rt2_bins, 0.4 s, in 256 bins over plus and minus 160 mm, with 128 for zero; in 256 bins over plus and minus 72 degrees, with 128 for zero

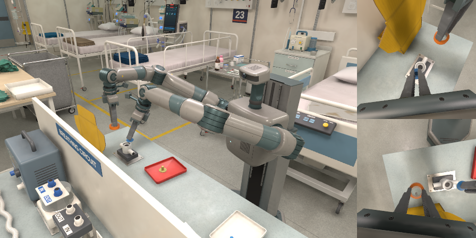R 677 -410 146, 0 0 -100, 9 100 0, 35. L 651 -242 135, 32 -26 -91, -63 -78 0, 11. Base. Camera 996 792 755, -47 -77 -44, -86 52 1

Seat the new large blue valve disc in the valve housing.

0 128 128 128 128 128 128 197 132 113 112 128 128 127 240 128 128 128
